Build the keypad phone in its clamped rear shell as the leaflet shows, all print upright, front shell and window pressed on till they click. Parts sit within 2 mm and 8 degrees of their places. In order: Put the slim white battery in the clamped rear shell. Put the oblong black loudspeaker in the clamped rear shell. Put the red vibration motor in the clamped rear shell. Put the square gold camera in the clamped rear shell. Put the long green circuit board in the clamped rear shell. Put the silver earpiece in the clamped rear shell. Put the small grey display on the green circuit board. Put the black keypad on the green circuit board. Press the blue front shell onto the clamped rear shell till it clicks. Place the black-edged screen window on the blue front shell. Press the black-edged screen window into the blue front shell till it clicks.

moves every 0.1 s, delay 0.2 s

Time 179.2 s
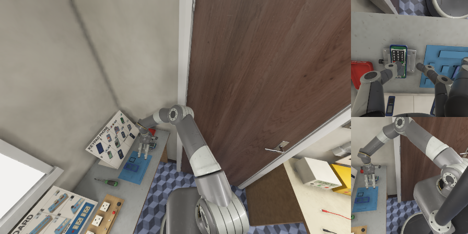C545 R437732385500600500475500403036t500469676i530625657m500528678r470622659e505600350

R471500460
R471500460
R471500460
R471501460e479501488
R472506462
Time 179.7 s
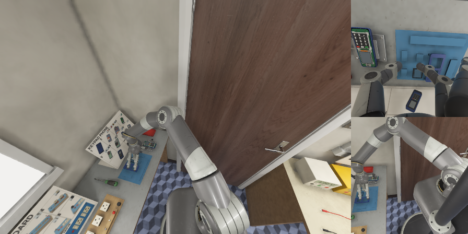C545 R421732363500600500474500403036t500469676i530625657m500528678r470622659e492597343

R475512465
R481515474500500501500
R489514484
R496507493
R499502498
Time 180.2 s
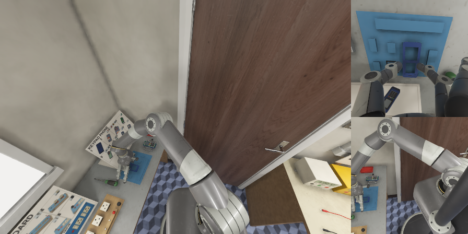C545 R409738347500600500474500403036t500469676i530625657m500528678r470622659e481602337

hold
hold
hold
R500503500
R500506500
R500506500
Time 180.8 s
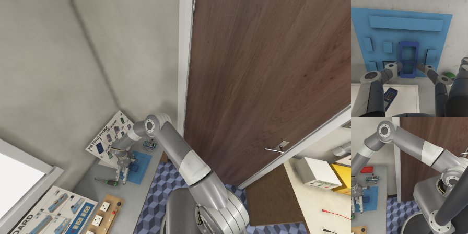C545 R408739346500600500474500403036t500469676i530625657m500528678r470622659e480602337

R500504500
R500502500
R500501500
hold
hold
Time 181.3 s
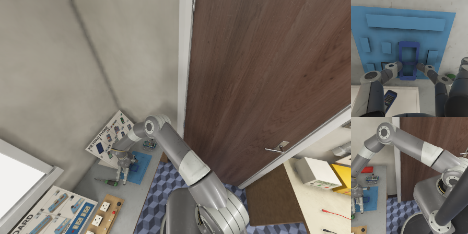C545 R408741346500600500474500403036t500469676i530625657m500528678r470622659e480604337

Rt500504500m500496500r500503497
Rt500505500m500495500
Rm500495500
Rt500505500m500495500r500503497
Rt500505500m500494500
Rt500505500
Rt500502499i500499501m500495498r500503497
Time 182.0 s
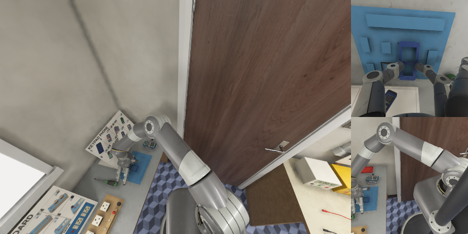C545 R408741346500600500474500403027t500474676i530625657m500524679r470621660e480604337

Rt500505498i500495505m500491497r500499501
Ri500493506r500496504
Ri500492507r500494505
R501499500i500492506r500494505
R501498500i500495504r500494504
R500495500
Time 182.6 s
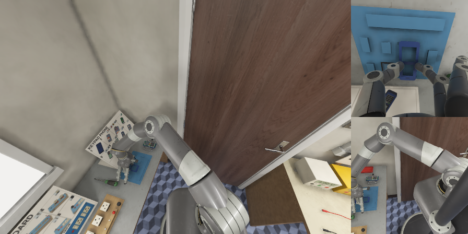C545 R408741346500600500474500403027t500474676i530615665m500524679r470616665e480604337

R500493500i500496503r500497502
R500492500i500498501r500495503
R500493500r500494504
hold
R500499500
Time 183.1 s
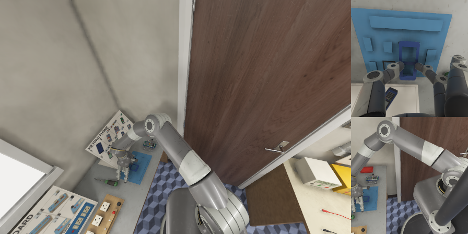C545 R408737346500600500474500403027t500474676i530608670m500524679r470608670e481601337

hold
hold
R504495506
R508490514
R514487525
R520488533
